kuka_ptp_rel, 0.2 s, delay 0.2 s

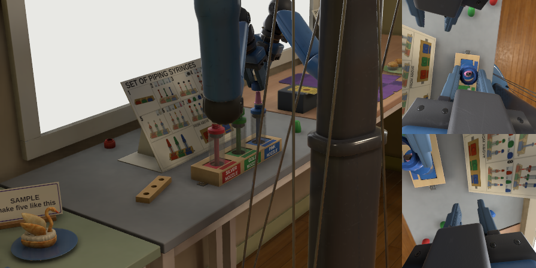R joints 0 3 124 16 -112 -109, 467 -156 1078, 25 26 -93, 84 42 34, 34. L joints -40 4 124 13 -104 -25, 366 -93 1084, 14 -41 -90, -95 -32 0, 34. Torso joints 817. Base. Camera -1122 954 1554, 82 -47 -33, -50 -86 -3

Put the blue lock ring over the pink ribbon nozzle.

R: PTP_REL {A1 -0.07, A2 -0.01, A3 0.03, A4 -0.04, A5 -0.01, A6 0.05}
L: PTP_REL {A1 -0.19, A2 -1.03, A3 -0.76, A4 -0.16, A5 1.79, A6 -0.26}
L: GRIP(0.1)
